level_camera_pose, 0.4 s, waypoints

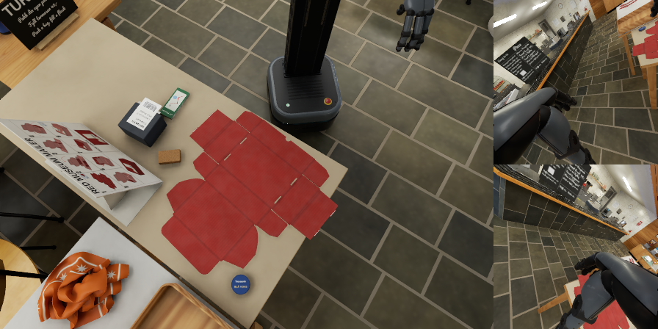R 392 631 613, 0 100 0, 8 0 -100, 96, tips 17 -13 122, 29 106 124, 6 107 125, -18 107 121. L 743 640 720, 0 100 0, -8 0 100, 96, tips 17 13 122, 29 -106 123, 6 -107 125, -18 -107 121. Base. Camera 1821, -4 93 35, 100 4 0
R598658403500600500508500400096t500500500i500500500m500500500r500500500 L686660430500600500492500600096t500500500i500500500m500500500r500500500 B500500500

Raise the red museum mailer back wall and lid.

L686660429500600500492500600096 B540500495
